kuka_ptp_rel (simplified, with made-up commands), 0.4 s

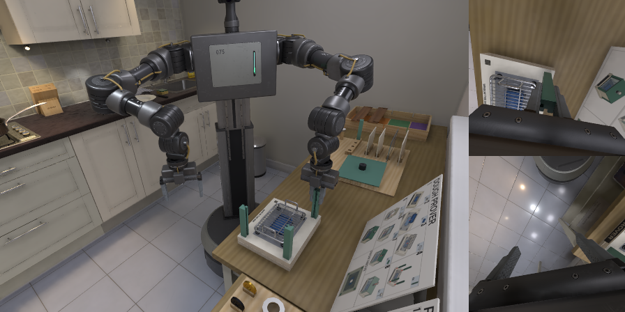R joints 81 36 -103 101 -73 -10 154, 490 -258 885, 0 0 -100, 0 100 0, 110. L joints 83 20 -112 75 -65 0 102, 573 201 859, 0 0 -100, 70 71 0, 20. Torso joints 812. Base. Camera 1228 -142 1413, -88 9 -47, 13 99 -6

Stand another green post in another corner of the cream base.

R: PTP_REL {A1 -0.04, A2 0.00, A3 -0.02, A4 -0.03, A5 0.05, A6 -0.03, A7 -0.04}
L: PTP_REL {A1 0.01, A2 -0.05, A3 0.03, A4 0.22, A5 -0.02, A6 -0.35, A7 0.26}
L: GRIP(35.0)
